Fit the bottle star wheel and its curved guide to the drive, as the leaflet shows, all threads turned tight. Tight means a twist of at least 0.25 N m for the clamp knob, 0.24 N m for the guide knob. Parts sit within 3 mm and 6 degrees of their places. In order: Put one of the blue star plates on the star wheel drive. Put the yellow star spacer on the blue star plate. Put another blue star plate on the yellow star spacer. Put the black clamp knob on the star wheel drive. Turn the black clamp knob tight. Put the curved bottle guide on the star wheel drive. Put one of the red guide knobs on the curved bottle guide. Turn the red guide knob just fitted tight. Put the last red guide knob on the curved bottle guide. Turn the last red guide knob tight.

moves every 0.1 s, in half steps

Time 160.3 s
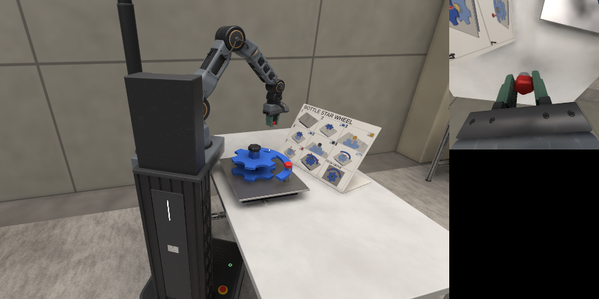C525 R562610561500600499418499443030e505506528

R474468386500420494500
R476470382499422493500
R476476379497430491500
R476486379496438493500
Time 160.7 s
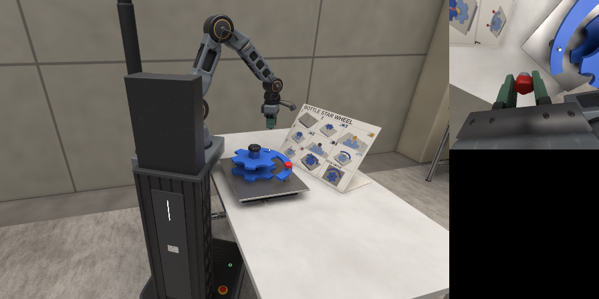C525 R555603533506600501466503406030e494497515

R475508383494448500500
R476532396494458506500
R485552432494470508500
R494556470496482507500
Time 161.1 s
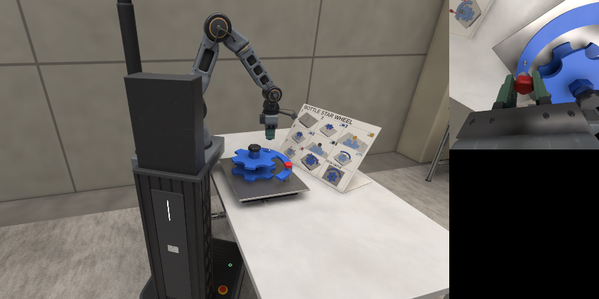C525 R551609516503600500491500400030e493496509

R499540493497490506500
R500516497
hold
R500500500
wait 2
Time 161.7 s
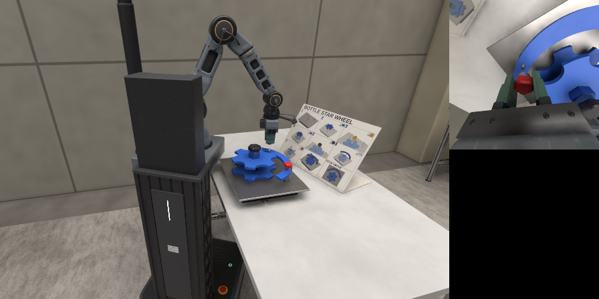C525 R551614515500600499496499400030e498498509

hold
R500506500
R501514501
R501520504501502501500
R501522504
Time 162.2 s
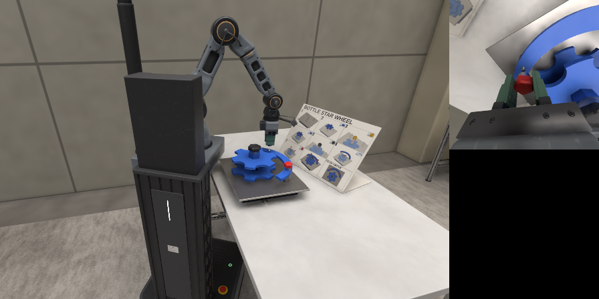C525 R551616515500600499496499400030e500499509

R501522501
R500518500
R500514500
R500512500
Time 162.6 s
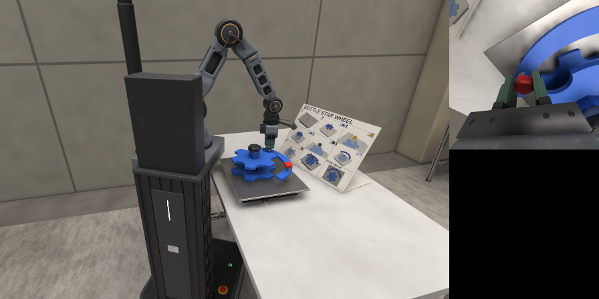C525 R551621516499600500495500400030e503501510

R500508500
R500504500
hold
hold
R499504501500538500500
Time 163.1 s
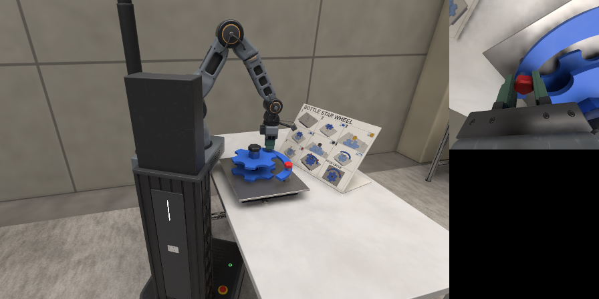C525 R551622515499600500495500400030e504501510

R499504501500576500500
R500504503500600500500
R500504503500612500500
R501504501500618500500
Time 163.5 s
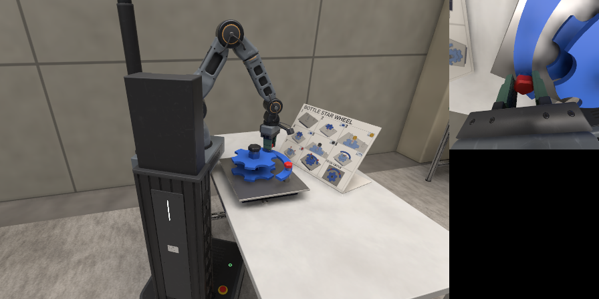C525 R551622516499600500442499418030e504501510

R501504501500620500500
R501504501500620500500
R500504500500618500500
R500504500500620500500
